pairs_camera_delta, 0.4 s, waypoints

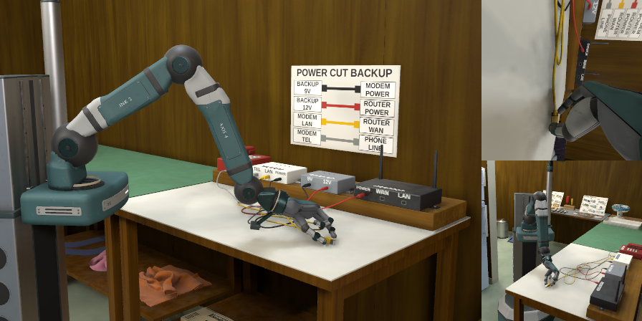R 224 196 1404, 61 69 -39, 73 -29 62, 12, tips 16 27 124, 15 66 125, 7 43 74. Base. Camera 453, -1 -98 -17

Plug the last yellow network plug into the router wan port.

position x=-6 y=+1 z=+2 rotation rx=-0.2 ry=+0.2 rz=+0.0 grip=+1 thumb thumb_x=+0 thumb_y=+0 thumb_z=+0 index index_x=+0 index_y=+0 index_z=+0 middle middle_x=-1 middle_y=+0 middle_z=-1 | base forward=+0 left=+0 turn_left=+0.0
